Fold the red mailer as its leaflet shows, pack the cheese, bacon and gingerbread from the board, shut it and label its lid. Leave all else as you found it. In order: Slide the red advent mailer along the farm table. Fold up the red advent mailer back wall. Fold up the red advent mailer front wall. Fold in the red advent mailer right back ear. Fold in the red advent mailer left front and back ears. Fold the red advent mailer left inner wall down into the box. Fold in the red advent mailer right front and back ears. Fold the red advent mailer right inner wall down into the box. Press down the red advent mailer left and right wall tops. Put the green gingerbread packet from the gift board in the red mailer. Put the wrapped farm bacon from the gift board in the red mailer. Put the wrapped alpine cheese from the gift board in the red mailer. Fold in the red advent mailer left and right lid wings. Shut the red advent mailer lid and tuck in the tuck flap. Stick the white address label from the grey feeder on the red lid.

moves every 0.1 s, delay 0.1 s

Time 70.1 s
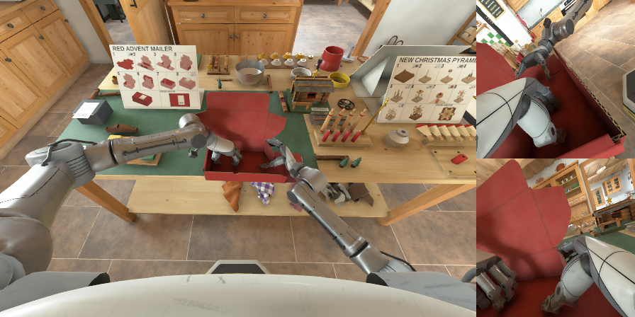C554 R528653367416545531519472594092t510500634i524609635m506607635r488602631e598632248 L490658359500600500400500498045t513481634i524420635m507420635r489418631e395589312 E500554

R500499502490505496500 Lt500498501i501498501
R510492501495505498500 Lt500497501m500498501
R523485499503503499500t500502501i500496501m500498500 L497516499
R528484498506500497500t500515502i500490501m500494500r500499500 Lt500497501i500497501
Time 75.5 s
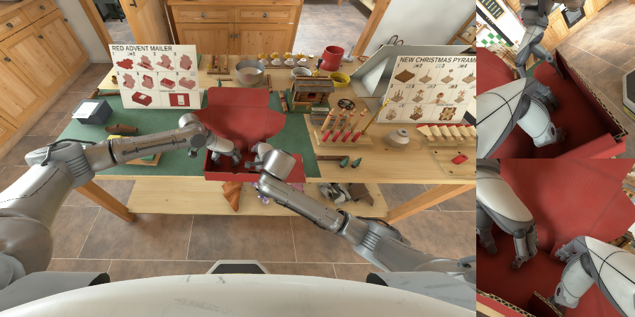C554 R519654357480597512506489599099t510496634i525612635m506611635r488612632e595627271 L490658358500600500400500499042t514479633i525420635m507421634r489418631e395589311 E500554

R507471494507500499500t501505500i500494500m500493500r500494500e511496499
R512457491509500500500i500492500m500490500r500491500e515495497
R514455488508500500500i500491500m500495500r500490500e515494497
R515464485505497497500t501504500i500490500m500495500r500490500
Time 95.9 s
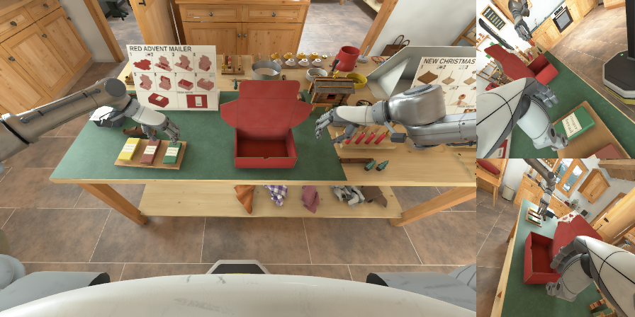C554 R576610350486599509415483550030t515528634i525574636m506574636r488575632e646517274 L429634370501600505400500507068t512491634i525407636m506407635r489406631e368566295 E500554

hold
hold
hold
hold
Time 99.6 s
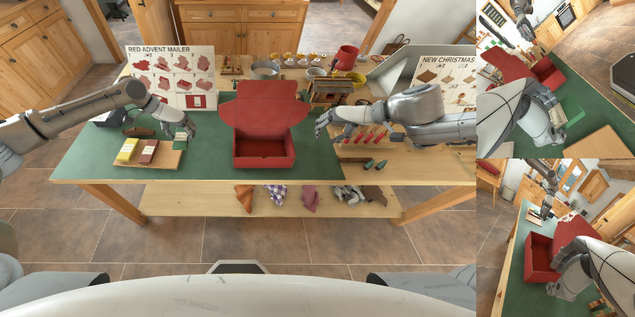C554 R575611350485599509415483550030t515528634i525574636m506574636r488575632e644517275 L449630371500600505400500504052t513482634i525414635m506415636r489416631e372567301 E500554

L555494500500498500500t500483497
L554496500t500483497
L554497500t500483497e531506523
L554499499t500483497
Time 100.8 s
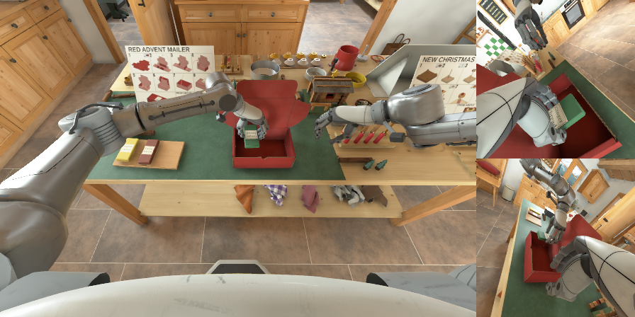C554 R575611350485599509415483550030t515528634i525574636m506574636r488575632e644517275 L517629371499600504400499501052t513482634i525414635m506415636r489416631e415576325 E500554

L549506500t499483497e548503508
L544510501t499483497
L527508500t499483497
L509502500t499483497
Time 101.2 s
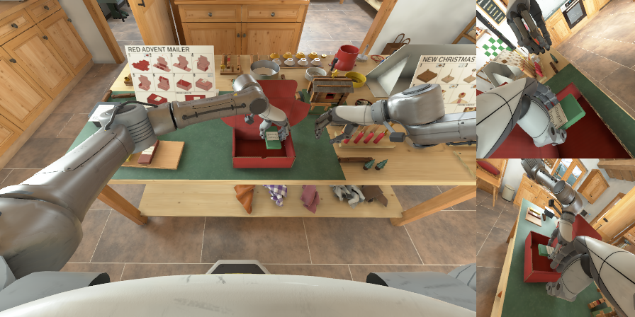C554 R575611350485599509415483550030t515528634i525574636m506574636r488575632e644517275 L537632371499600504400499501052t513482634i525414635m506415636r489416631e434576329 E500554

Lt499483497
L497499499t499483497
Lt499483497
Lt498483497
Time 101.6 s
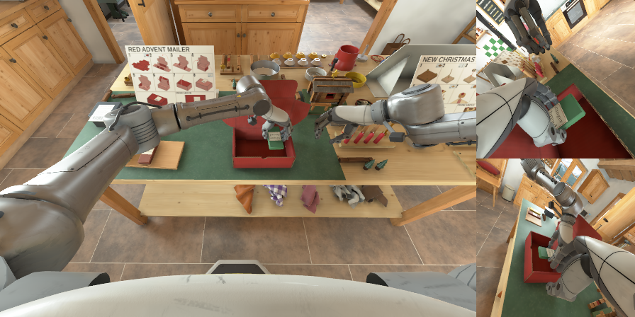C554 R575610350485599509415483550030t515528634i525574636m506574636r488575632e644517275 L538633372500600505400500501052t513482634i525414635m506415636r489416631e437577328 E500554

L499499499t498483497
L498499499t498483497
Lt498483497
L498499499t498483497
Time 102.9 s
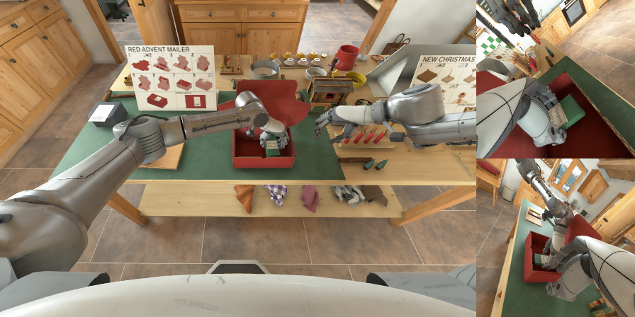C554 R575611350485599509415483550030t515528634i525574636m506574636r488575632e644517275 L538648372500600505400500501052t513482634i524414635m506415636r489416631e440585325 E500554

L499517499t497483497
L499511499t498491499i500501500m500506499r500502500
L499504499t500499500i500500501m500501500r500501500
Lt500501500i500499500m500499500r500499500
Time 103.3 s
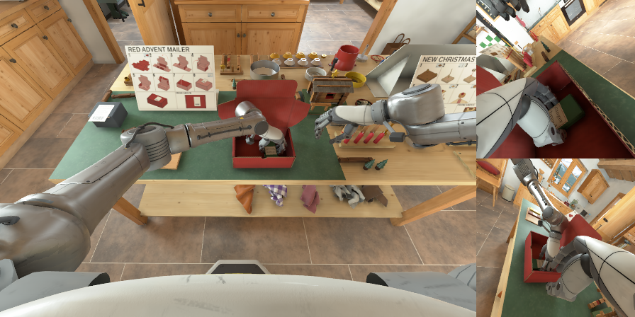C554 R575611350485599509415483550030t515528634i525574636m506574636r488575632e644517275 L538657372500600505400500501052t513482634i524414635m506415636r489416631e442589323 E500554

hold
Lt500500499i500498500m500499500r500498500
Lt500501500i500497500m500499500
Lt499504500i500493500m500495500r500495500
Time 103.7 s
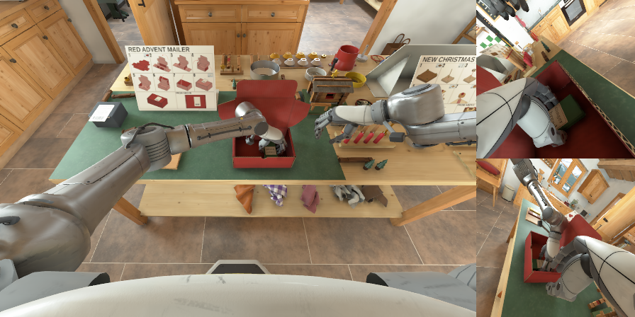C554 R575611350485599509415483550030t515528634i525574636m506574636r488575632e644517275 L538657372500600505400500501055t513485634i524414635m506414636r489414631e442589323 E500554

Lt499505500i500491500r500495500
Lt499503500i501492500
Li501494500
hold
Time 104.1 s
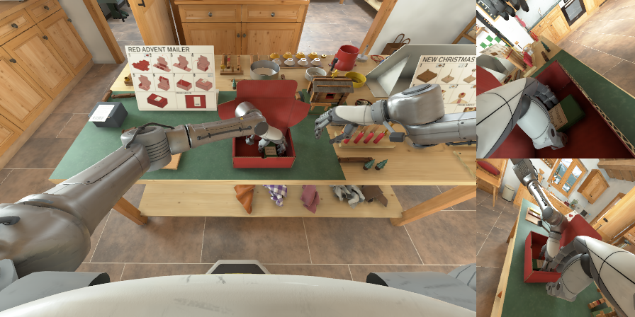C554 R575611350485599509415483550030t515528634i525574636m506574636r488575632e644517275 L538657372500600505400500501065t512489634i524406636m506409636r489409631e442589323 E500554

Li501498499
L500491499i500500499
L500477499i500502500
L498463499i500504501e493481510
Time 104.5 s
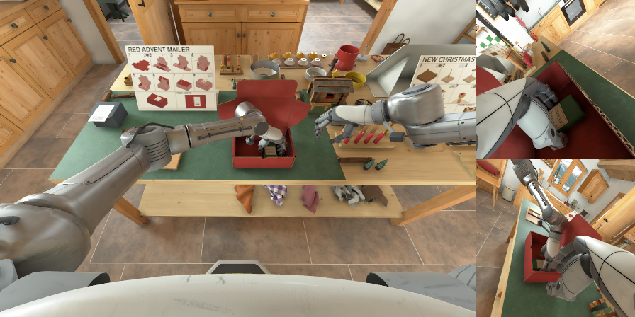C554 R575611350485599509415483550030t515528634i525574636m506574636r488575632e644517275 L538656372500600505400500501067t512489634i525404635m506409636r489409631e442588323 E500554

L497456498i500505501
L490458498t500501500i500503500r500499500
L479466499
L465476500
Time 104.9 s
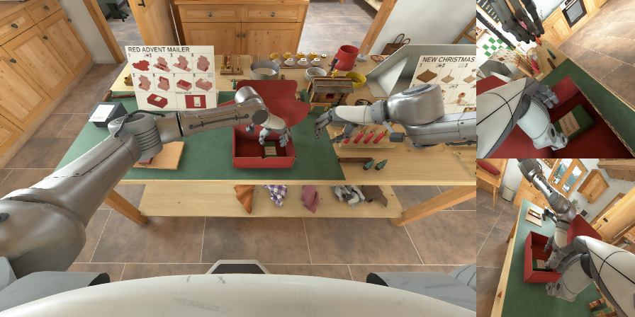C554 R575611350485599509415483550030t515528634i525574636m506574636r488575632e644517275 L536640372500600506400500501064t512489634i525408636m506409636r489409631e436581327 E500554

L454486500
L447493499
L444496499
L444496499e458494489
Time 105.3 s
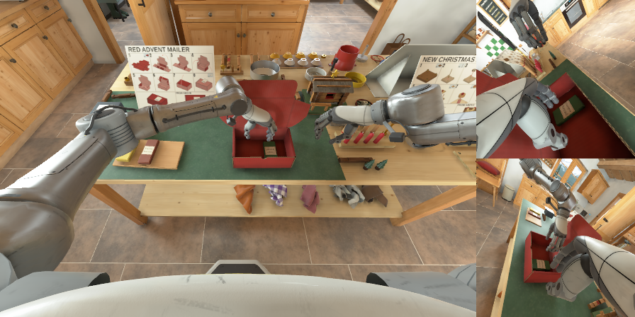C554 R575611350485598509415483550030t515528634i525574636m506574636r488575632e644517275 L519633373500600506400500501065t512490634i525408635m506409636r489408631e420578326 E500554

L445496499e460492488
L445496499e462491487
L444496499
L444498498499501500500
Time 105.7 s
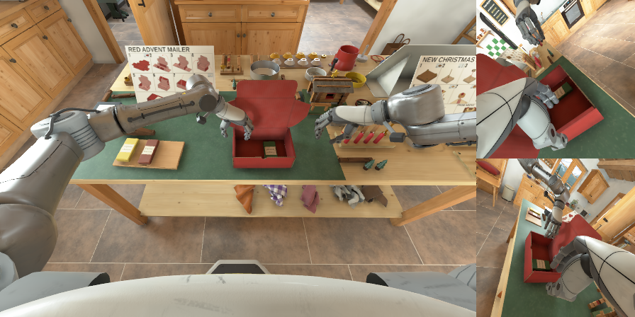C554 R575611350485598509415483550030t515528634i525574636m506574636r488575632e644517275 L497631373500600506400500501065t512490634i525408635m506409636r489408631e402575320 E500554

L444499499
L444501499499501501500
L444501499499501501500
L445502498499501500500
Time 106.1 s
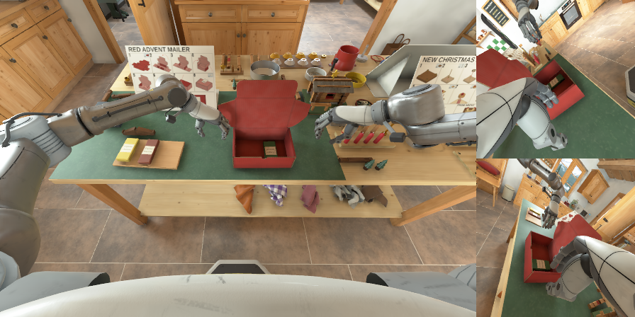C554 R575611350485599509415483550030t515528634i525574636m506574636r488575632e644517275 L474630373500600506400500502065t512490634i525408635m506409636r489408631e387572312 E500554

L445501498500501500500
L445502498500502500500e479491484
L445502499
L446501499499501501500
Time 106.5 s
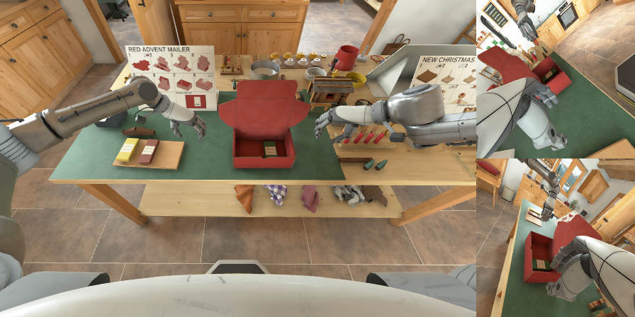C554 R575611350485599509415483550030t515528634i525574636m506574636r488575632e644517275 L451631373501600506400500504065t512490634i525408635m506409636r489408631e375569304 E500554

L446501499499501501500
L446501498
L445501498500501500500
L446502498e491493491
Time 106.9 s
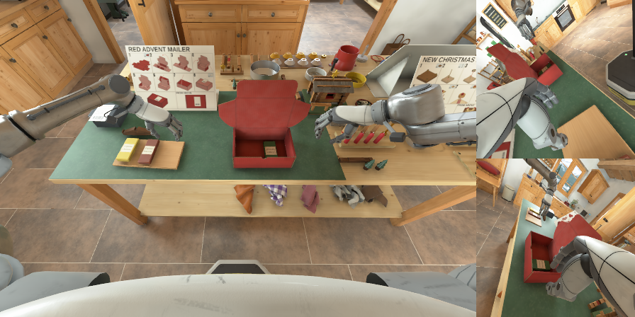C554 R575610350485599509415483550030t515528634i525574636m506574636r488575632e644517275 L432632373500600505400500505065t512490634i525408635m506409636r489408631e368566297 E500554

L449502499500502501500
L458501499
L472503499
L485502499
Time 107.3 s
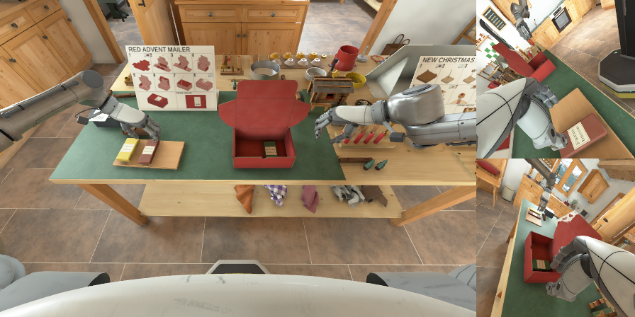C554 R575611350485599509415483550030t515528634i525574636m506574636r488575632e644517275 L408633373501600506400500508065t512490634i525408635m506409636r489408631e365564293 E500554

R500499499 L495501499
hold
hold
hold
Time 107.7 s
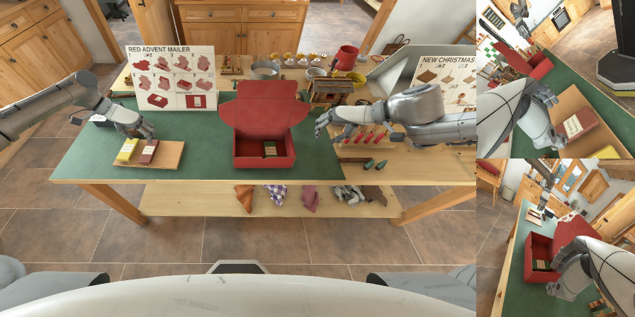C554 R575611350485599509415483550030t515528634i525574636m506574636r488575632e644517275 L404634373500600505400500508065t512490634i525408635m506409636r489408631e364564292 E500554

hold
hold
L501499498
hold
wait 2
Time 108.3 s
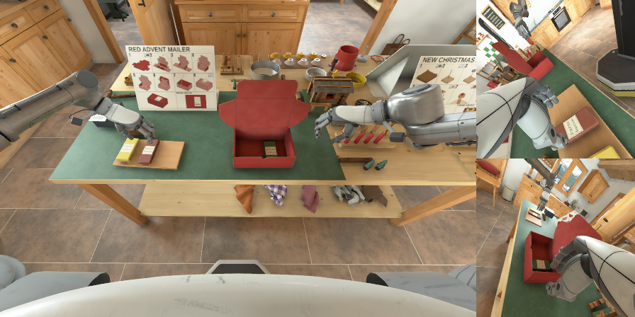C554 R575611350485599509415483550030t515528634i525574636m506574636r488575632e644517275 L404634373500600505400500508065t512490634i525408635m506409636r489408631e364564292 E500554

L501517497t500499500i500501500r500501500
L503534494
L503539494
L501533496500501500500
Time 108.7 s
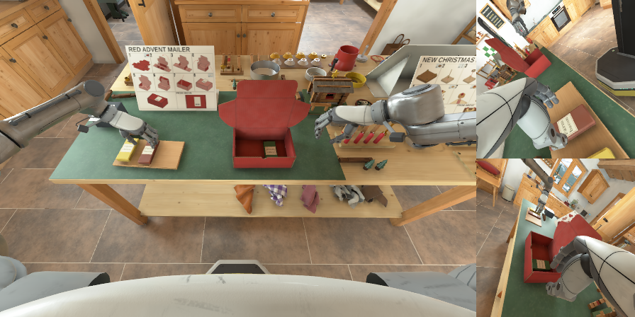C554 R575611350485599509415483550030t515528634i525574636m506574636r488575632e644517275 L405643371500600505400500508064t512489634i525409635m506409636r489409631e365568292 E500554

L501528497
L500523498e508510504
L500513499
L500504500
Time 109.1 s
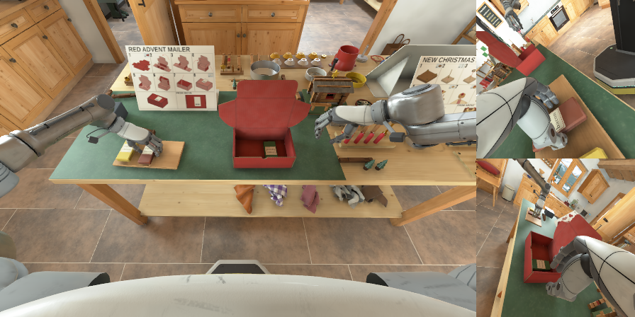C554 R575610350485599509415483550030t515528634i525574636m506574636r488575632e644517275 L405655371500600505400500508064t512489634i525409635m506409636r489409631e369574293 E500554

hold
Lt500498500i500502500m500502499r500502500
Lt501495500i500505500m500505499r500505500
L500500499m500505500r500505500
Lt500501500i499505500m500505500r500505500
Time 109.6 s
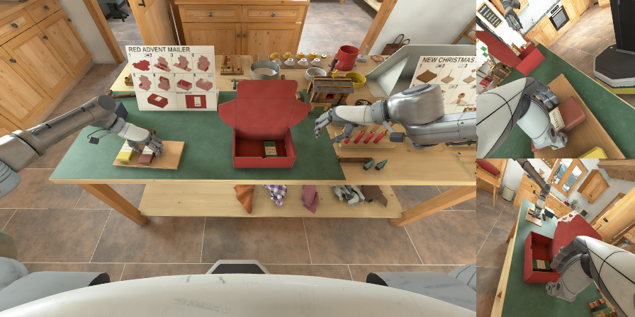C554 R575611351485599509415483550030t515528634i525574636m506574636r488575632e644517275 L405655371501600505400500509061t512488634i525410635m506411635r489411631e369575294 E500554

Lt500502500i499505500m500505500r500505500
Li499505500m500505500r500505500
Li500505500m500505500r500505500
Li500505500m500505500r500505500
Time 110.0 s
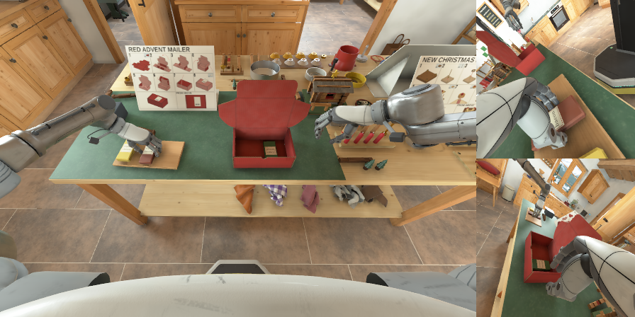C554 R575611351485599509415483550030t515528634i525574636m506574636r488575632e644517275 L405655371501600505400500508056t512488634i525413635m506418635r489417631e369575294 E500554

Li500505500m500501500r500505500
Li500505500m500499500r500505500
Li500505500r500502500
Li500505500r500499500
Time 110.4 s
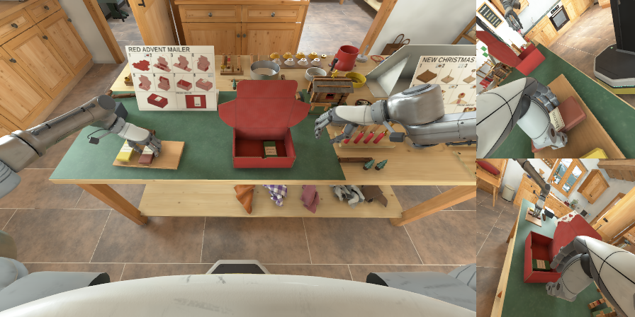C554 R575611351485599509415483550030t515528634i525574636m506574636r488575632e644517275 L405655371501600505400500508054t512488634i525416635m506420635r489423631e369575294 E500554

Li500505500r500499500
Li500505500
Li500505500
Li500506500
Li500506500
Li500506500
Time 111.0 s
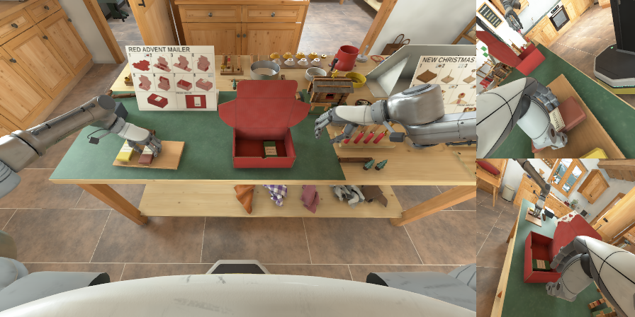C554 R575611351485599509415483550030t515528634i525574636m506574636r488575632e644517275 L405655371501600505400500508053t512489634i525420636m506419635r489422632e369575294 E500554

Li500507499
Li500508499
Lt501493500i499504499m500501500r500501500
Lt501485499i499506498m500503499r500502499
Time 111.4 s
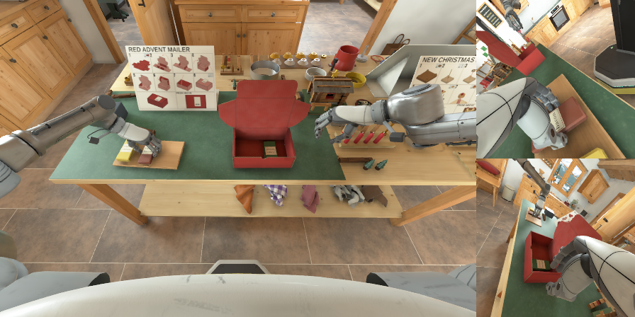C554 R575611351485599509415483550030t515528634i525574636m506574636r488575632e644517275 L405655371501600505400500508052t512489634i526424636m506419635r489422632e369575294 E500554

Lt502479498i499510498m500505499r500503499
Lt501480498i499511498
Lt501481497i499513497m500504499
Lt501481497i499513497
L500498499t501481497
L500482499t501481497
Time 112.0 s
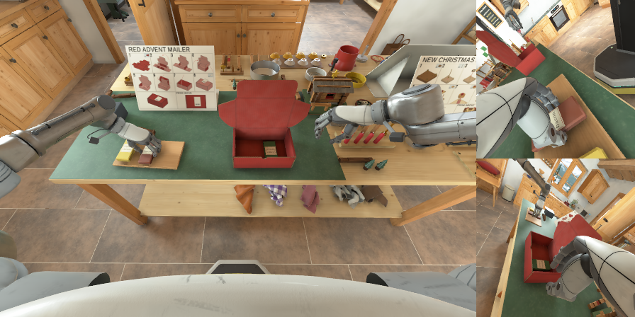C554 R575611351485599509415483550030t515528634i525574636m506574636r488575632e644517275 L405655371501600505400500508047t513486634i525423635m506422635r489422631e369575294 E500554

L500463499t501481497
L502453499t501481497
L508455498t501481497
L519464499500499499500t501481497
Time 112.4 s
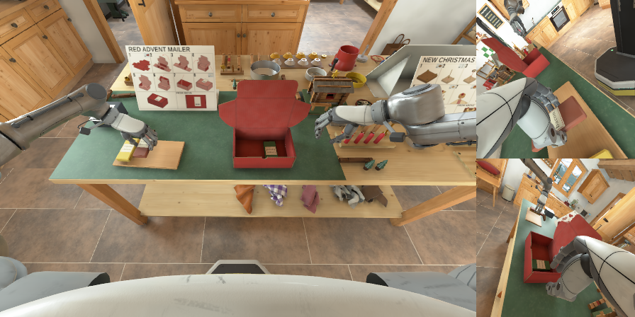C554 R575610350485599509415483550030t515528634i525574636m506574636r488575632e644517275 L406641371500600505400499508047t513486634i526423635m506422635r489422631e365569292 E500554

L531475500t501481497e501489506
L542486500500499500500t501481498
L550492500500498500500t501481498
L554495499t501481498
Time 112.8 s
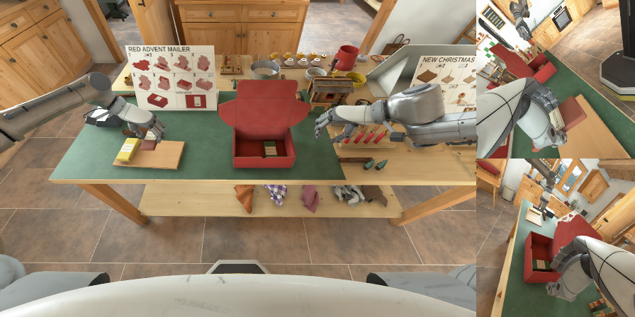C554 R575610350485599509415483550030t515528634i525574636m506574636r488575632e644517275 L420631371500600505400499507047t513486634i526423635m506422635r489422631e365563293 E500554

L555495499500498499500t501481497
L555495500t501481497
L555496499500498500500t501481497e519506520
L555495500501498500500t500481497e521504521
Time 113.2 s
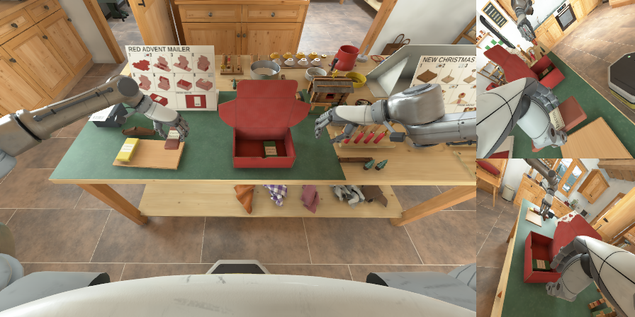C554 R575610350485599509415483550030t515528634i525574636m506574636r488575632e644517275 L443630371500600505400500504047t513486634i526423635m506422635r489422631e370566299 E500554

L554496499t500481497e523506521
L554496499501499499500t500481497e526508522
L554497500t500481497
L554497500500499499500t500481497
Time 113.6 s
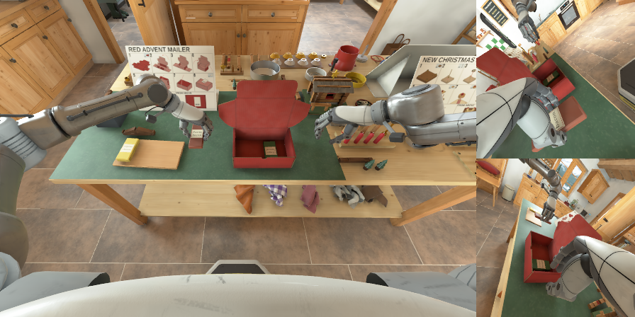C554 R575611350485599509415483550030t515528634i525574636m506574636r488575632e644517275 L466629371500600505400499502047t513486634i526423635m506422635r489422631e380569308 E500554

L554498500t500481497
L554499499t500481497
L554499499501500500500t500481497
L553499499t500481497
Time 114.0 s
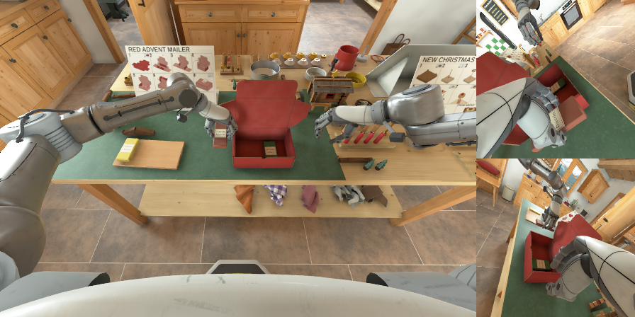C554 R575611350485599509415483550030t515528634i525574636m506574636r488575632e644517275 L486629371500600504400500501047t513486634i526423635m506422635r489422631e393573317 E500554

L553499500t500481497
L553499500t500481497e543503517
L553499500t500481497e545501516
L553500500t500481497e547503513
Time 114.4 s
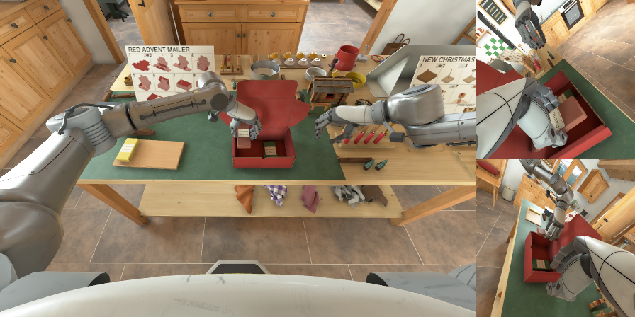C554 R575611350485599509415483550030t515528634i525574636m506574636r488575632e644517275 L512629371499600504400499501047t513486634i526423635m506422635r489422631e410575324 E500554

L552502500t500481497e548504510
L550506500t500481497e548504507
L544509501t500481497
L527507500t500481497
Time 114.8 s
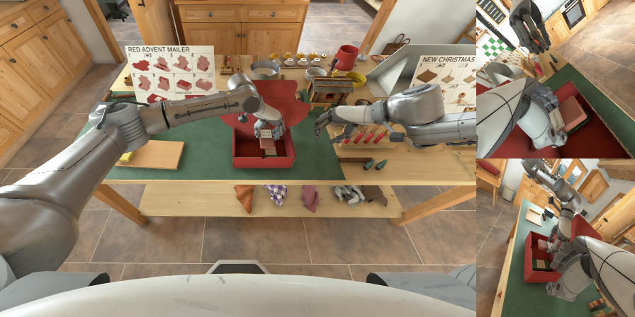C554 R575611350485599509415483550030t515528634i525574636m506574636r488575632e644517275 L533631371499600504400499501047t513486634i526423635m506422635r489422631e430576328 E500554

L509502500t500481497
Lt500481497
Lt500481497
L498499499t500481497
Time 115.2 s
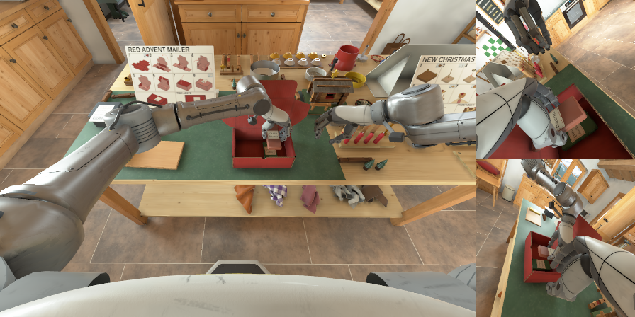C554 R574611350485599509415483550030t515528634i525574636m506574636r488575632e644517275 L538633372500600505400500501047t513486634i526423635m506422635r489422631e437576329 E500554

Lt500481497
Lt500481497
L498499499t500481497
Lt500481497
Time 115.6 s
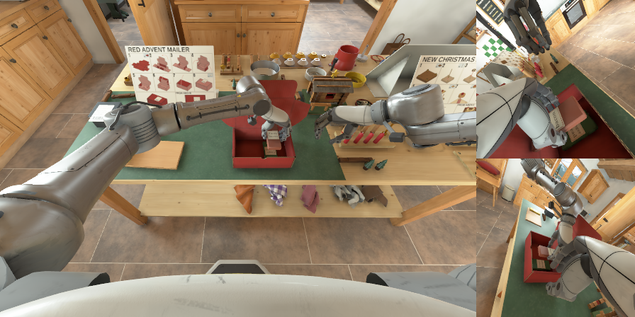C554 R574611350485599509415483550030t515528634i525574636m506574636r488575632e644517275 L538633372500600505400500501047t513486634i526423635m506422635r489422631e437577328 E500554

Lt500481497
Lt499481497
Lt499481497
L500508498t499481497
L501525497t499481497
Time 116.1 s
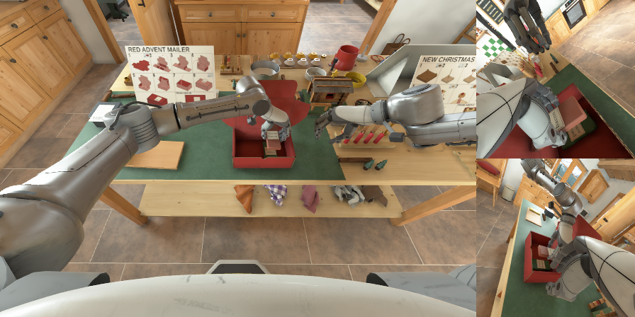C554 R575611350485599509415483550030t515528634i525574636m506574636r488575632e644517275 L538633372500600505400500501047t513486634i526423635m506422635r489422631e437577328 E500554

L502536496t499481497
L501537496t499481497
L501531497t499481497
L500524498t499481497
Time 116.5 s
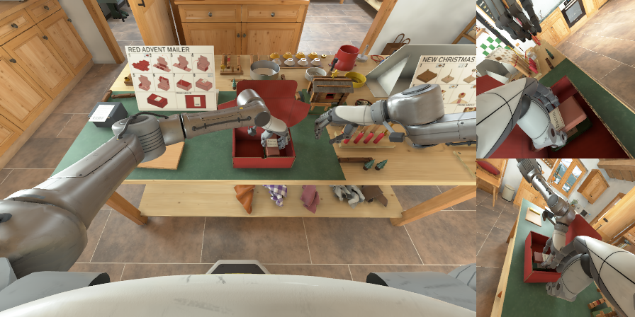C554 R575611350485599509415483550030t515528634i525574636m506574636r488575632e644517275 L539646371500600505400500501047t513486634i526423635m506422635r489422631e440583326 E500554

L499514498t499490499i499506499m500502500r500501500
L497506498t500499500i500501500m500501500r500501500
Lt500501500i500499500m500499500r500499500
L496500499
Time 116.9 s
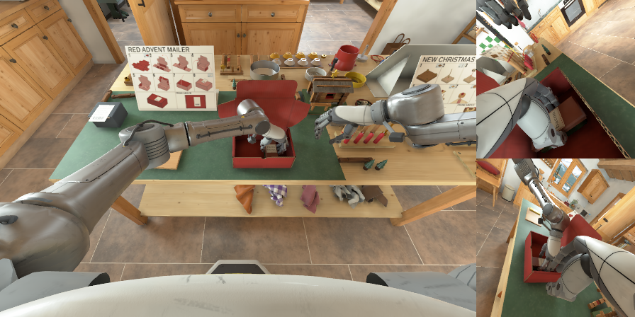C554 R574611350485599509415483550030t515528634i525574636m506574636r488575632e644517275 L539653370500600505400500501048t512487634i526422636m506422635r489422631e441587324 E500554

Lt500501500i500499500m500498500r500498500
L497499499i500499500r500498500
L497490499t499504500i500495500m500495500r500495500
L498475499i499489499m500492500r500491500
